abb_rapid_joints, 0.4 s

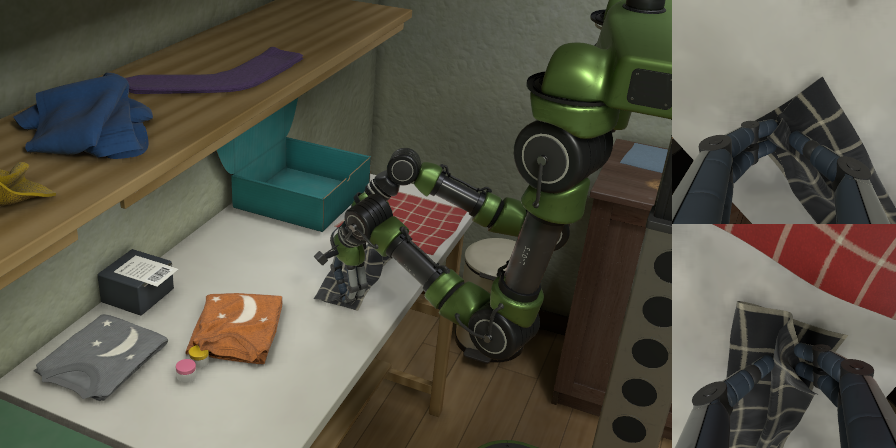R joints -13 7 105 11 -73 165, 547 -91 21, 0 0 -100, -87 -48 0, 21, tips 0 -19 145, 12 19 146, -12 19 146. L joints -14 2 111 11 -75 164, 513 91 20, 0 0 -100, 86 -52 0, 12, tips 0 14 144, 12 -16 146, -12 -15 145. Torso joints 557. Base. Camera -133 1438 1040, 39 -78 -49, -89 -46 3
T_ROB_R: MoveAbsJ [-13.2,7.1,105.0,10.6,-73.5,164.8], vmax, fine, tool0;
T_ROB_R: g_MoveTo 21.3;
T_ROB_R: Set_thumb [0.0,-19.0,145.0];
T_ROB_R: Set_index [11.5,19.4,146.3];
T_ROB_R: Set_middle [-11.5,19.4,146.3];
T_ROB_L: MoveAbsJ [-14.1,2.2,110.7,11.3,-74.6,163.9], vmax, fine, tool0;
T_ROB_L: g_MoveTo 12.4;
T_ROB_L: Set_thumb [0.0,14.2,144.4];
T_ROB_L: Set_index [11.5,-15.5,146.0];
T_ROB_L: Set_middle [-11.5,-15.0,145.5];
Set_torso [556.8];
Set_base [0.0,0.0,0.0];

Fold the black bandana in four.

T_ROB_R: g_MoveTo 4.0;
T_ROB_R: Set_thumb [0.0,-6.2,140.1];
T_ROB_R: Set_index [11.5,9.5,143.3];
T_ROB_R: Set_middle [-11.5,10.3,143.2];
T_ROB_L: g_MoveTo 13.2;
T_ROB_L: Set_thumb [0.0,14.4,144.2];
T_ROB_L: Set_index [11.5,-14.2,145.4];
T_ROB_L: Set_middle [-11.5,-15.0,145.3];
Set_base [0.0,0.1,0.0];
